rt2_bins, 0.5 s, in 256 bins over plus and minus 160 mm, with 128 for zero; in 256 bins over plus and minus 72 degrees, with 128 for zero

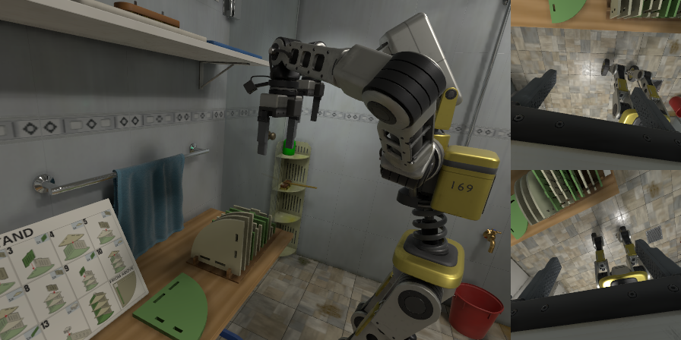R 397 75 521, 0 0 -100, 0 -100 0, 110. L 310 376 473, 0 0 -100, 0 -100 0, 110. Base. Camera -37 928 602, 57 -77 -28, -79 -61 8

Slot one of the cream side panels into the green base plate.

0 128 128 128 128 128 128 0 128 128 128 128 128 128 0 185 128 128
